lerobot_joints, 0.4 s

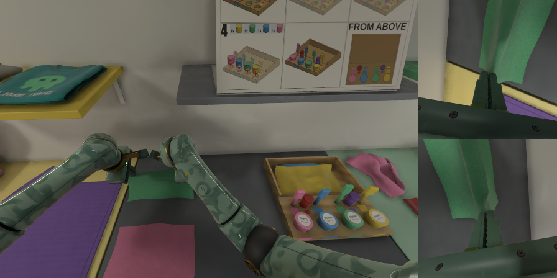R joints 36 -14 -30 87 124 126 84, 531 -17 100, 38 -6 -92, 91 -15 38, 2. L joints 56 32 -57 93 73 -98 -21, 569 178 98, 37 -6 -93, -92 15 -37, 2. Torso joints 335. Base. Head -12 42. Camera 149 -17 598, 73 -16 -67, -21 -98 0
{"right_j1.pos": 35.6, "right_j2.pos": -13.5, "right_j3.pos": -30.1, "right_j4.pos": 86.9, "right_j5.pos": 124.2, "right_j6.pos": 125.6, "right_j7.pos": 84.1, "right_grip.pos": 2, "left_j1.pos": 55.9, "left_j2.pos": 32.5, "left_j3.pos": -56.7, "left_j4.pos": 93.4, "left_j5.pos": 72.8, "left_j6.pos": -97.9, "left_j7.pos": -21.1, "left_grip.pos": 2, "t1.pos": 334.7, "forward.pos": 0.0, "left.pos": 0.0, "turn_left.pos": 0.0, "pan.pos": -12.1, "tilt.pos": 42.0}

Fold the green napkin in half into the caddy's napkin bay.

{"right_j1.pos": 32.1, "right_j2.pos": -10.9, "right_j3.pos": -36.1, "right_j4.pos": 97.9, "right_j5.pos": 117.7, "right_j6.pos": 127.5, "right_j7.pos": 85.5, "right_grip.pos": 0, "left_j1.pos": 52.8, "left_j2.pos": 37.6, "left_j3.pos": -55.6, "left_j4.pos": 106.4, "left_j5.pos": 65.7, "left_j6.pos": -95.6, "left_j7.pos": -16.2, "left_grip.pos": 2, "t1.pos": 334.8, "forward.pos": 0.0, "left.pos": 0.2, "turn_left.pos": 0.0, "pan.pos": -12.1, "tilt.pos": 42.0}
